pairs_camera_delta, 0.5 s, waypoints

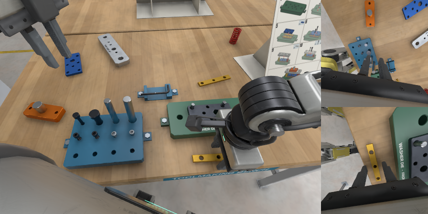R 143 117 382, 0 57 82, -6 -82 57, 43. L -199 -99 303, 0 58 81, 41 -74 53, 24. Base. Head 20 54. Camera 405, 0 -58 -81

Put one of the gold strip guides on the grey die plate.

R: position x=-1 y=+7 z=+11 rotation rx=+0.1 ry=+0.0 rz=+0.0 | L: position x=+0 y=+0 z=+0 | base forward=+0 left=+0 turn_left=+0.0
